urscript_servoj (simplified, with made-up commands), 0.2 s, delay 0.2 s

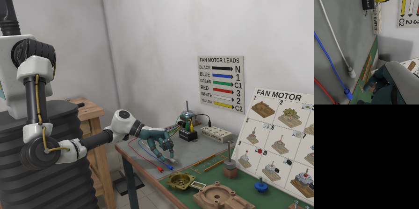R joints -24 23 113 -35 -66 19, 302 -464 48, -13 -72 -68, 98 -20 3, 10, tips 16 29 125, 15 65 125, 6 43 74, -10 40 66, -21 39 59. Torso joints 430. Base. Camera -238 -1082 480, 62 74 -26, 74 -66 -12
servoj([-0.4117, 0.4073, 1.9655, -0.6100, -1.1598, 0.3243])
rq_move(230)
set_thumb([0.016, 0.029, 0.125])
set_index([0.015, 0.065, 0.125])
set_middle([0.006, 0.043, 0.074])
set_ring([-0.010, 0.040, 0.066])
set_little([-0.021, 0.039, 0.059])
set_torso([0.430])
set_base([0.000, 0.000, 0.0000])

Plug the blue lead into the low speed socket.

servoj([-0.4122, 0.3794, 1.9237, -0.6667, -1.1201, 0.2955])
rq_move(229)
set_middle([0.006, 0.044, 0.074])
set_ring([-0.010, 0.040, 0.065])
set_little([-0.021, 0.040, 0.059])
set_base([0.000, 0.000, 0.0001])
